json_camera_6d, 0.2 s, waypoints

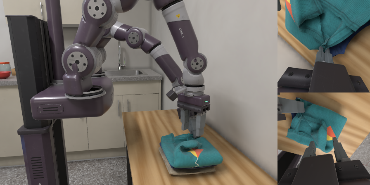R 182 123 664, 3 97 24, 62 17 -77, 50. L 228 169 790, 21 96 -21, -36 27 89, 5. Base. Camera 421, -1 -97 -23
{"right": {"position": [0.182, 0.123, 0.664], "rotation": [0.784, -0.177, 0.595, 0.620, 0.171, -0.766], "gripper": 0.050}, "left": {"position": [0.228, 0.169, 0.790], "rotation": [-0.908, 0.111, -0.403, -0.362, 0.275, 0.891], "gripper": 0.005}, "base": [0.000, 0.000, 0.000]}

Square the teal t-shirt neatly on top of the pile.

{"right": {"position": [0.197, 0.132, 0.668], "rotation": [0.690, -0.193, 0.697, 0.723, 0.144, -0.676], "gripper": 0.050}, "left": {"position": [0.228, 0.169, 0.790], "rotation": [-0.908, 0.110, -0.403, -0.362, 0.276, 0.890], "gripper": 0.000}, "base": [0.000, 0.000, 0.000]}
